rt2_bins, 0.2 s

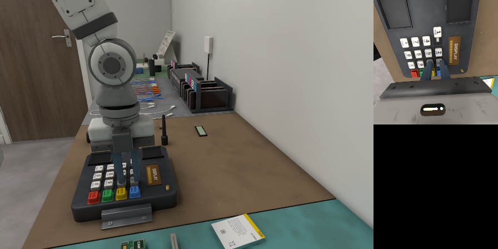R 433 -101 56, 0 0 -100, 97 -23 0, 19. Base. Camera 370 -506 339, 39 83 -40, 90 -43 0

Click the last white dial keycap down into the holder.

0 128 128 136 128 128 128 211 128 128 128
